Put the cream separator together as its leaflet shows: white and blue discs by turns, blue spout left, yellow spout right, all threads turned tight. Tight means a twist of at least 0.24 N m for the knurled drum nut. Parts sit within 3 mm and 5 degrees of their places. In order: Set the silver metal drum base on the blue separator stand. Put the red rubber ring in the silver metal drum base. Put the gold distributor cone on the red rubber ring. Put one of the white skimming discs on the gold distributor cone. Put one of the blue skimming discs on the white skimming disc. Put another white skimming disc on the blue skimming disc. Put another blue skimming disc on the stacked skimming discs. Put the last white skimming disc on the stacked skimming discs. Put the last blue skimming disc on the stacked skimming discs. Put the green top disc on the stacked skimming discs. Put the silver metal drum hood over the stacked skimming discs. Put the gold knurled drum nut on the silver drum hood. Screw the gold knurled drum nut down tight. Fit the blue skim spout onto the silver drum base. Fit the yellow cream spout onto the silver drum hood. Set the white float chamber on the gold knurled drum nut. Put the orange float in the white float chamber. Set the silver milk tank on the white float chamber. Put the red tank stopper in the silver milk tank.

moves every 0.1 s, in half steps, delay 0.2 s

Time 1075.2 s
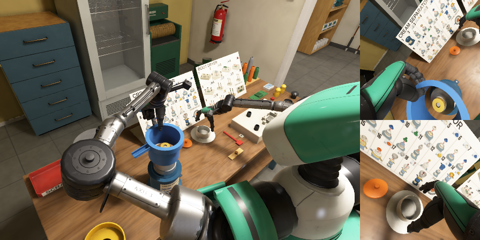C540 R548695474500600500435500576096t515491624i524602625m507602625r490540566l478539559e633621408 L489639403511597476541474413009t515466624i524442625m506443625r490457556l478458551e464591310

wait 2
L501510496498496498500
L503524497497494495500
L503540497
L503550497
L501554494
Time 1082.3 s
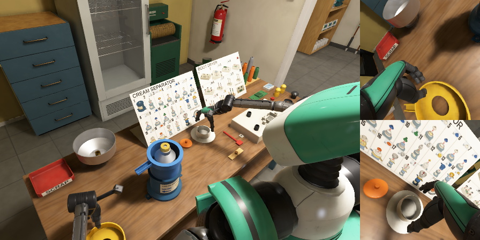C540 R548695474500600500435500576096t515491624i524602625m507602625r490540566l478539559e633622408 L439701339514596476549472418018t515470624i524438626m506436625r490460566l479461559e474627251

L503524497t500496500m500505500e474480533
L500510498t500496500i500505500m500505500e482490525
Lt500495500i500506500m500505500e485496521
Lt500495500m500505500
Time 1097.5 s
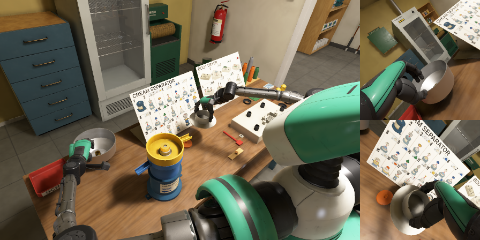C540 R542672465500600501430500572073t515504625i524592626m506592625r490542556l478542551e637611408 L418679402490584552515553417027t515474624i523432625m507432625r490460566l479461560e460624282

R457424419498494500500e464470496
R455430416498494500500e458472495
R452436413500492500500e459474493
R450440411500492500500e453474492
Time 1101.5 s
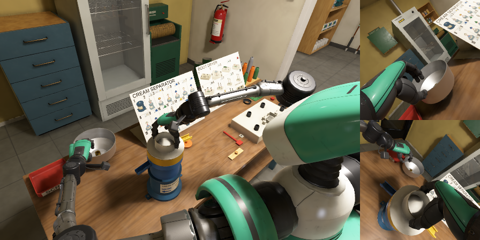C540 R497644390500600499417501556076t514501624i524593625m507592625r490543556l478542551e602590396 L418679402490584552515553417027t515474624i523432625m507432625r490460566l479461560e460624282

R502446498t500492500i499504501m500508500r500500503l501498502
R503442497t501492500i499505500r500499504l500499503e495488493
R501460496i500505500r500497505l501498506e495490493
R501484496t501498500r500498505
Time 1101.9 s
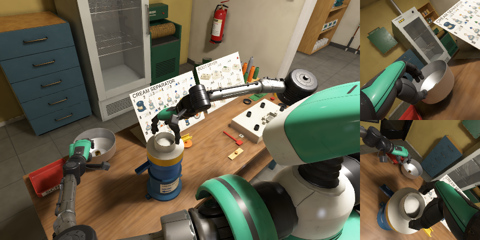C540 R497637390500600499417501556084t514498625i524597626m507597625r490543557l478541552e602588395 L418679402489584552515554417027t515474624i523432625m507432625r490460566l479461560e460624282

Rr500499505l500500503
Rr500501503l500500502
Rr500500502l500500502
R508502512t500505500i500496500m500494500r500500502
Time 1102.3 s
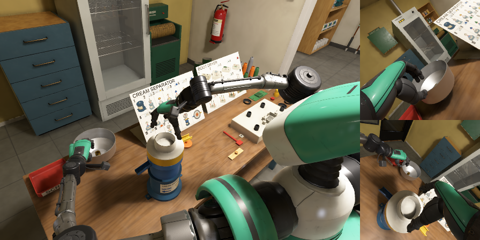C540 R497631390500600499417501556095t515492624i524602625m507602625r490540563l479540557e602585394 L418678402490584553515554417027t515474624i523432625m507432625r490460566l479461560e460624282

R518502539t500510500i500491500m500489500
R528512566500502500500t500511500i500490500m500488500
R534530579t500511500i500490500m500488500
R535548584500502500500t500511500i500490500m500488500
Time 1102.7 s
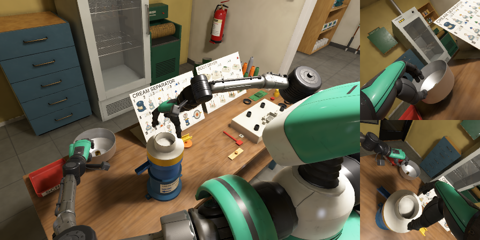C540 R498631393500600499417501556084t515497625i524597626m507596625r490540566l478539559e604586395 L418679402490584553515554417027t515474624i523432625m507432625r490460566l479461560e460624282

R535556584502502500500t500512500i500490500m500488500
R535562582502504500500t500510500i500490500m500488500e528538523
R534562579t500510500i500489500m500488500
R532564577500504500500t500509500i500488500m500495500
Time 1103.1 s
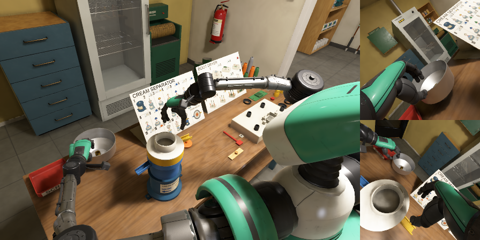C540 R505639410500600499418501558055t515512625i524584626m507580625r490540566l478540559e612592401 L418679402490584552515553417027t515474624i523432625m507432625r490460566l479461560e460624282

R533568575t500509500i500493500m500495500
R531570574502502500500t500503500i500494500
R531572572502502500500m500499500
R530574570502504500500t500505499i500495499m500497499r500500499
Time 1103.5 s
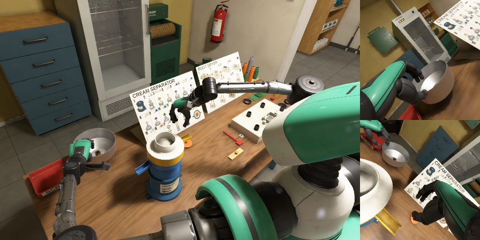C540 R511652426500600499420501559032t515523625i524570626m507570625r490540566l478540559e618599405 L418678402490584553515554417027t515474624i523432625m507432625r490460566l479461560e460624282

R530578566t500502500i500499500m500499500r500500499e495550505
R527582561502504500500i500501500r500500499e491550502
R526584559r500500501e486554499
R524588550r500500501e480560498
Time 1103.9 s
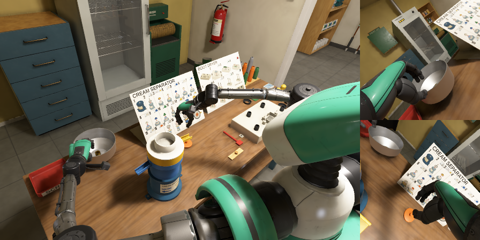C540 R517667441501600499421501561024t515527624i524566625m507567625r490540566l478540559e621607407 L418678402490584553515554417027t515474624i523432625m507432625r490460566l479461560e460624282

R521588544500502502500e477560495
R516588528500504500500
R511578515
R505554503
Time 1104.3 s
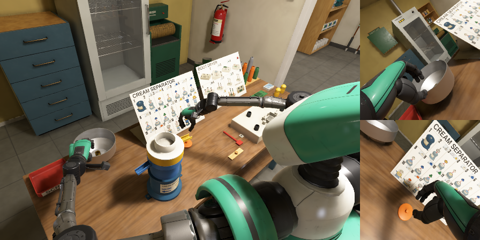C540 R522684452500600499421501562026t515526625i524568626m507567625r490540566l478540559e620616407 L418679402490584553515554417027t515474624i523432625m507432625r490460566l479461560e460624282

R505526497
hold
R503500495
hold
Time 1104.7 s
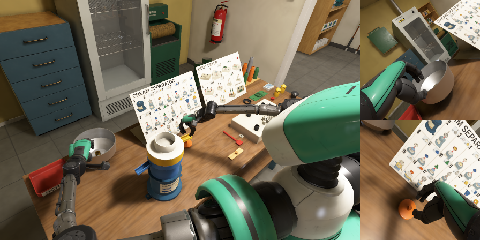C540 R523696455501600499422501563026t515526625i524568626m507567625r490540566l478540559e618623406 L418678402490584553515554417027t515474624i523432625m507432625r490460566l479461560e460624282

R501504494t500504500i500496500m500497500
R504524493t500506500i500494500m500495500
R504546493t500506500i500494500m500495500
R506556493t500506500i500494500m500495500
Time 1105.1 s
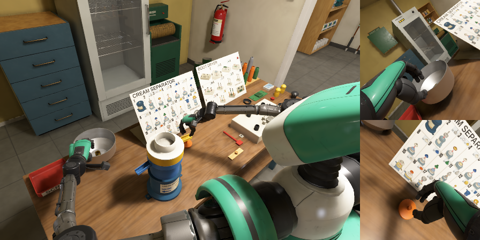C540 R523696455501600500422501563025t515527625i524567626m507567625r490540566l478540559e618623406 L418678402490584553515554417027t515474624i523432625m507432625r490460566l479461560e460624282

R503548495t500505500i500494500m500495500
R503532495t500505500i500493500m500495500
R504520493t500505500i500493500m500494500
R503508495t500502499i499497499m500499499
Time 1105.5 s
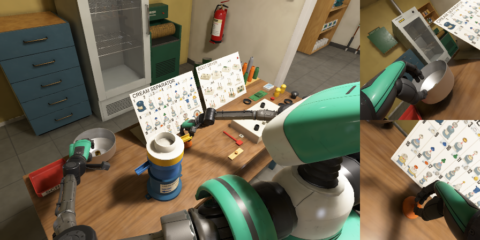C540 R523706455501600499422501563010t515535625i524559626m507560626r490540566l478540559e616628405 L418679403490584553515554417027t515474624i523432625m507432625r490460566l479461560e460624282

Rt500507497i499497498m499498498r500500499
Rt501512496i498496498m499497498r500500497l500500498
Rt502514496i499494498m500495498l501500497
Rm500495498r500500497
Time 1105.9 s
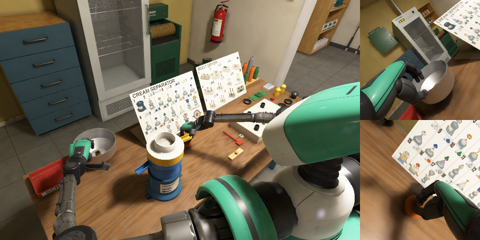C540 R523708455500600500422501563007t515535625i524556626m506557625r490540566l478540559e615630404 L418678402490584553515554417027t515474624i523432625m507432625r490460566l479461560e460624282

Rr500500497l501501498
R504496493t501512496r500500497l501500498
R504486493i498494497r500500497l500500498
R503468495e490490498
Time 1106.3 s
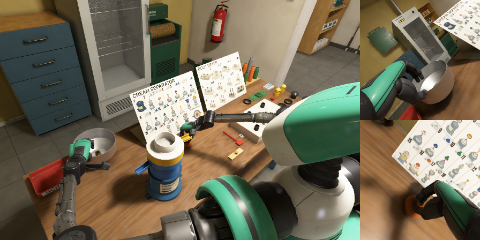C540 R523708455501600500422501563005t515537625i525556626m506558625r490540562l479540556e615630404 L418678402490584553515554417027t515474624i523432625m507432625r490460566l479461560e460624282

R503448495r500501497l500500498e496478501
R502426492e499470504
R499414487500498500500i498493498r500501498l500501498e501468504
R496402483e502464502
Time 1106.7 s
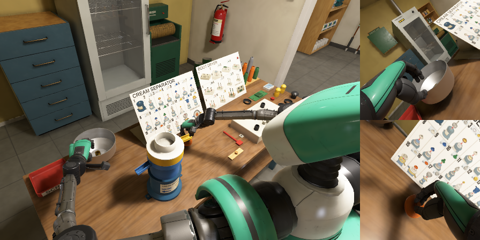C540 R523703455500600500422500563005t515537624i524556625m506558625r490540559l479540554e617626405 L418678403490584553515554417027t515474624i523432625m507432625r490460566l479461560e460624282

R492398474500498500500r500501498l500501499e500460500
R489396465500498500500e496458499
R487400458500496500500e492460498
R484402451r499502499l500501499
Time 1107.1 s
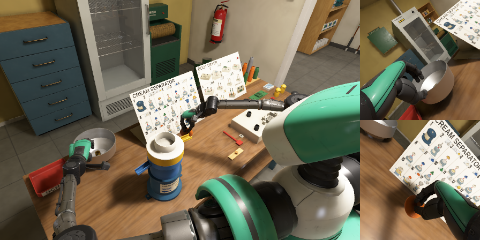C540 R522684452500600500422500562005t515537624i524556626m506558625r490541557l478541552e621616407 L418678403490584553515554417027t515474624i523432625m507432625r490460566l479461560e460624282

R484406445
R479410438500498500500
R478414434
R475418429498496500500e470464487
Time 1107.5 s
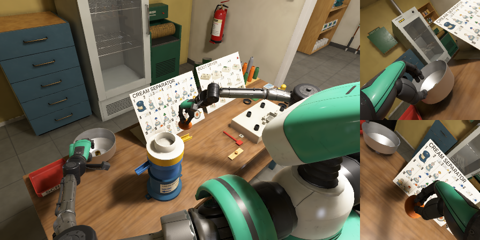C540 R518664443500600500421499561005t515537624i524556626m506558625r490543556l478542551e622606407 L418679403490584553515554417027t515474624i523432625m507432625r490460566l479461560e460624282

R473422426
R472428422500498498500
R471432418500498498500
R470436413500496500500
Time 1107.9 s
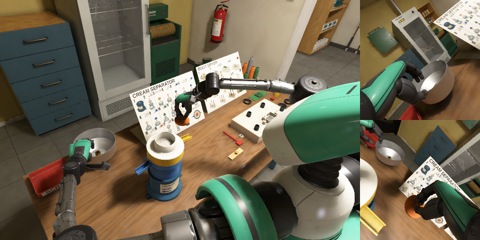C540 R513647430499600500420500559005t515537624i524556626m506558625r490543556l478542551e619597405 L418678402490584553515554417027t515474624i523432625m507432625r490460566l479461560e460624282

R469442411
R467448409500498500500e455472474
R464456406500498500500
R464470402
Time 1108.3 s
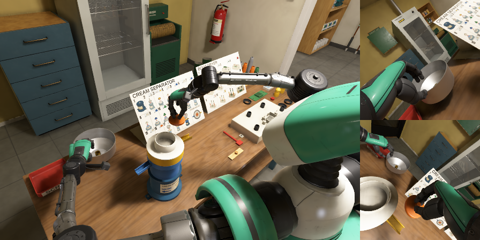C540 R506634414500600500419500558005t515537624i524556626m506558625r490543556l478542551e613590401 L418679402490584552515553417027t515474624i523432625m507432625r490460566l479461560e460624282

R466490406500496500500
R475516429
R485538456
R497534479
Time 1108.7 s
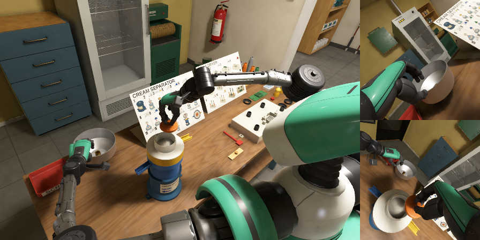C540 R499627395500600500418500557005t515537624i524556626m506558625r490543556l478542551e604584395 L418679402490584552515554417027t515474624i523432625m507432625r490460566l479461560e460624282

R502516492
hold
hold
hold
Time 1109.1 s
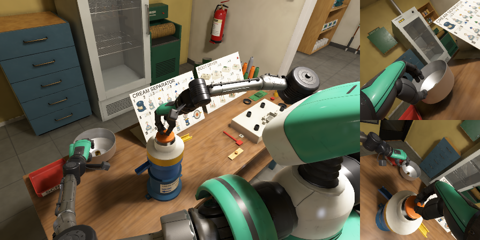C540 R497633390500600500417500556005t515537624i524555626m506558625r490543556l478542551e601586394 L418679403490585552515553417027t515474624i523432625m507432625r490460566l479461560e460624282

R500502498
hold
R503504497
R504506493
R503512495
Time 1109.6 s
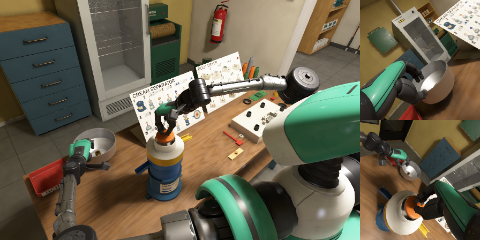C540 R496633390500600500417500556005t515537624i524555626m506558625r490543556l478542551e601586394 L418679402490584552515554417027t515474624i523432625m507432625r490460566l479461560e460624282

R501518496e493514503
R500520498e493514503
R503520497e493512503
R503522497
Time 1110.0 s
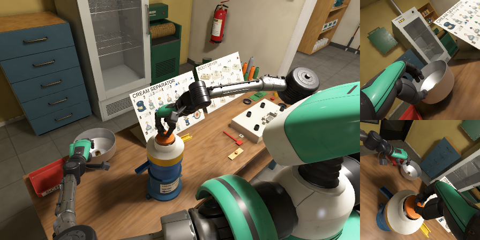C540 R497635389500600500417500556005t515537624i524555626m506558625r490543556l478542551e601586394 L418678402490584553515554417027t515474624i523432625m507432625r490460566l479461560e460624282

R503526497
R503528497
R501524496
R500516498
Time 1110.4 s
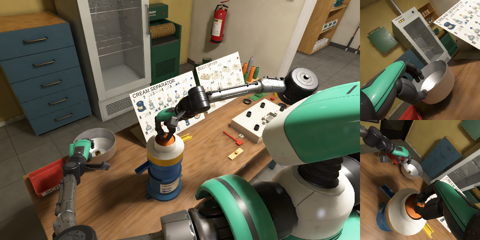C540 R497639389500600500417500556005t515537624i524555626m506558625r490543556l478542551e601587395 L418678402490584553515554417027t515474624i523432625m507432625r490460566l479461560e460624282

hold
hold
R503502497t500506498i499497499m500497499 L503526495t500496500i500504500m500504500
R503500497t500499500i500499500m500499500 L505550497
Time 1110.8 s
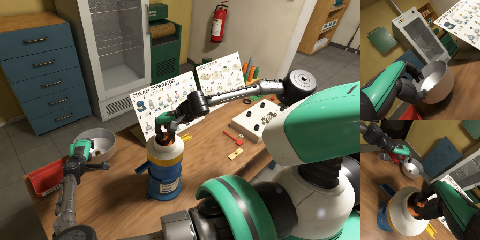C540 R497642389500600500417499556005t515537624i524555626m506558625r490543556l478542551e601589395 L418678402490584553515554417027t515474624i523432625m507432625r490460566l479461560e460624282

R503498497i500501500m500501500 L507562495t500496500i500504500m500505500
R502496498t500499500i500502500m500502500 L505552495t500496500i500504500m500505500
R502494498t500499500i500503500m500503500 L504536493i500504500m500505500
R502488498t500498500i500503500m500503500 L504524493t500497500i500504500m500505500
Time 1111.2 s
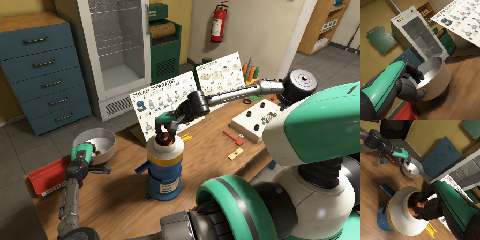C540 R497642389500600500417500556007t515535625i524556626m506558625r490543556l478542551e601588395 L418686403490585552514553417019t515470624i523436625m507437625r490460566l479461560e460630284

R503476497t500497500i500503500m500503500 L504510493502498498500t500496500i500504500m500505500
R504462499i500504500m500501500r500498502l500499502 Li500504500m500505500
R513450505498508502500t500499500m500499500r500499504l500499503 Lt500496500i500504500m499500500
R528448514495516503500i500501500m500499500r500498507l501498505 Lt500496500i500504500
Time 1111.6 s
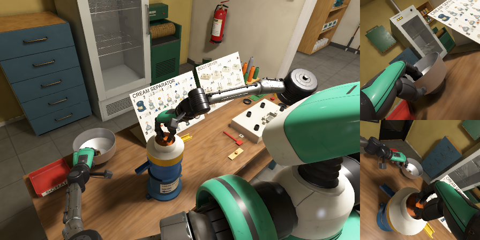C540 R497639389500600500417499556013t515533625i524559626m506562625r490543556l478542551e601588395 L418691403490584553515554417010t515466624i524441625m507442626r490460566l479461560e461634284

R553468528490526506500l501499503e547492519 Lt500496500i500505500
R575494539490532508500r500500504l501498503e568496527 Lt500496500i501500500
R587512550490536510500r500500502l501499503e579506532 Lt500499500i500501500m501501500
R587520550490536510500r500500502 Lt500494498i499504499m500504499r500500499l500500499
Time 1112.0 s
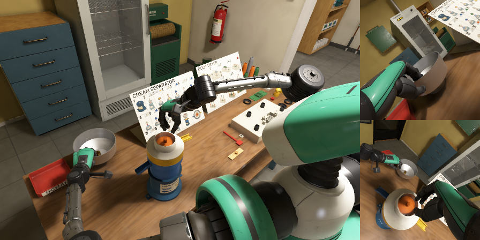C540 R502630392497600497423500564015t515532625i524562626m506562625r490541562l478540556e607584396 L418691403489584553515554417003t515462624i524445626m506442626r490460566l479461560e461634284

R586528548490536510500r500500502l500500502 Lt501490496i498507497m500506497r500500497l501500497
R584530545492536510500 Lt501487495i498508497m500506497
R584532545492536510500r500499501l500500501e576524517 L503496495r500500497l501499497e501514515
R584536545493536511500e575524511 L503486495t502487495m500506497r500500497l501500497e502508511
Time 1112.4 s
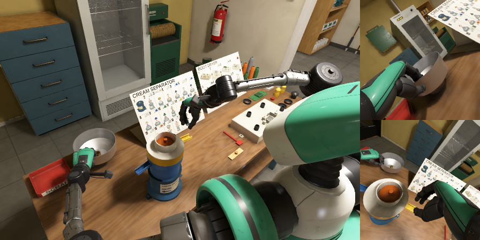C540 R519633402488599492442499581015t515532625i524561626m506562625r490541565l479539559e624585401 L418691403489584553515554417001t515461624i524446626m506444625r490460565l479461558e462634284

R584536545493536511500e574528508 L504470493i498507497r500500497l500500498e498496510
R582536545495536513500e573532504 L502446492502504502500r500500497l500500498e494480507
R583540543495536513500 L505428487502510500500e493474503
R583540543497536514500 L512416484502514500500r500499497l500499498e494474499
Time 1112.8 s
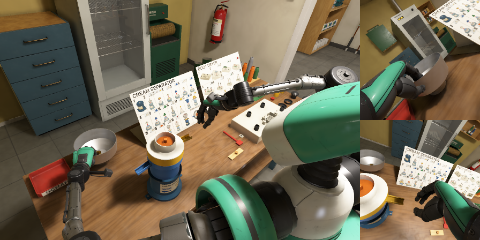C540 R535640412477597492464500593015t515532625i524561626m506562625r490540566l478539559e641589403 L418688403490584553516554417000t515461624i524446625m507444625r490460561l479461555e461633283

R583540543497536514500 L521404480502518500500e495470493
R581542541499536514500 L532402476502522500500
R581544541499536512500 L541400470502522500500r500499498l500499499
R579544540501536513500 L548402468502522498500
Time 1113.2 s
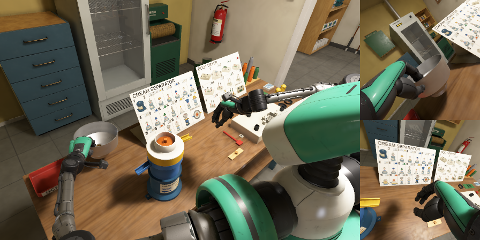C540 R551647421466594496488500599015t515532625i524561626m506562625r490540566l478539559e657594402 L421672402494584553508554416000t514460624i523446625m507444625r490459558l479460553e460624280

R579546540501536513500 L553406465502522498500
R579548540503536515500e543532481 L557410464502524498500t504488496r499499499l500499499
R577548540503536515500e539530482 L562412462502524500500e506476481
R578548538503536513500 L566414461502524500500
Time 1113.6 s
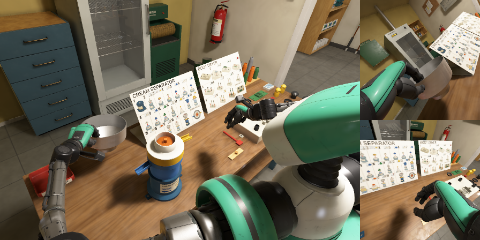C540 R566656430457590506513500599015t515532625i524561626m506562625r490540566l478539559e670603398 L430652397502584554496554416000t514460623i523446625m507443625r490458556l478459552e461612273

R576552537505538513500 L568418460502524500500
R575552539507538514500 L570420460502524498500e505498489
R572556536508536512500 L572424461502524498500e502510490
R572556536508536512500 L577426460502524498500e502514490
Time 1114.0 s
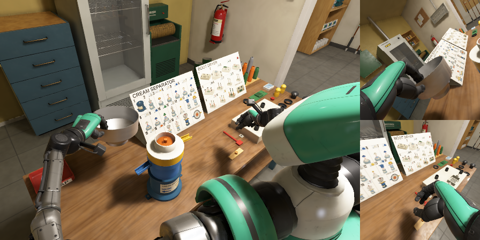C540 R581665439451585520538500593015t515532625i524561626m506562625r490540566l478539559e680609392 L442635390510584553483554417000t515460624i523445625m507444625r489458556l478458551e465603266

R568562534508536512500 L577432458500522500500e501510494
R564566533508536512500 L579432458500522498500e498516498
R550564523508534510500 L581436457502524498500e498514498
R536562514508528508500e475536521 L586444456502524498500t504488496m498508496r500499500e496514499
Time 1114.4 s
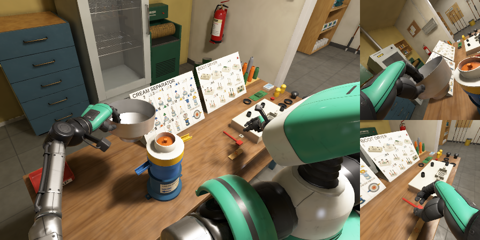C540 R596677448451579536559500580015t515532625i524561626m506562625r490540566l478539559e684615389 L457621383518584551471554421000t515460624i523445625m507443625r489458556l478458551e469601259

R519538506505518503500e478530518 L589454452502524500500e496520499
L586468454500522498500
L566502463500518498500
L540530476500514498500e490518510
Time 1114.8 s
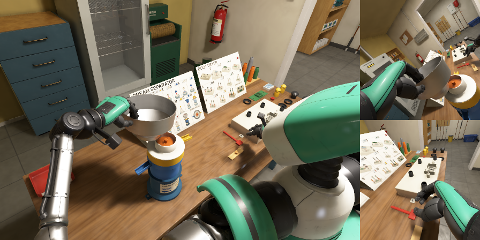C540 R604688452455575549574500568015t515532625i524561626m506562625r490540566l478539559e683620390 L473610374525584548459554426000t515460624i523445625m506444625r490457556l478458551e472602254

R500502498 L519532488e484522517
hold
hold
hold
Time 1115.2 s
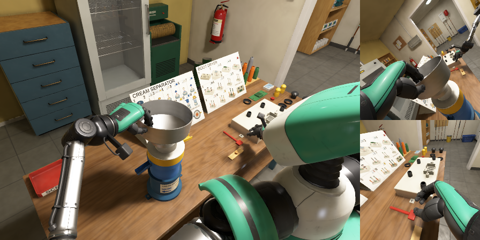C540 R604688452455575549574500567015t515532625i524561626m506562625r490540566l478539559e683621390 L483612369530584545453554430000t515460624i523445625m506444625r490457556l478458551e474605250

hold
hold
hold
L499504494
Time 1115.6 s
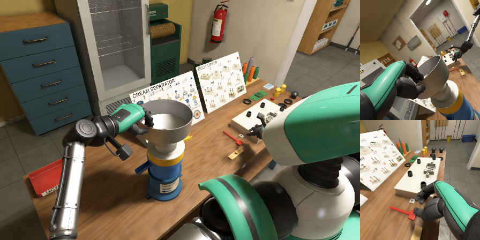C540 R604688452455575549574500567015t515532625i524561626m506562625r490540566l478539559e683621390 L483613369531584545453554430000t515460624i523445625m506444625r490457556l478458551e474605251

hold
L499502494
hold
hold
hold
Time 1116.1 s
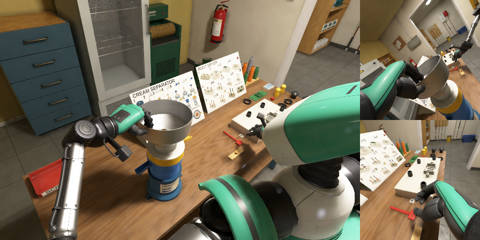C540 R604688452455575549574500567015t515532625i524561626m506562625r490540566l478539559e683621390 L483613369531584545453554430000t515460624i523445625m506444625r490457556l478458551e474605250

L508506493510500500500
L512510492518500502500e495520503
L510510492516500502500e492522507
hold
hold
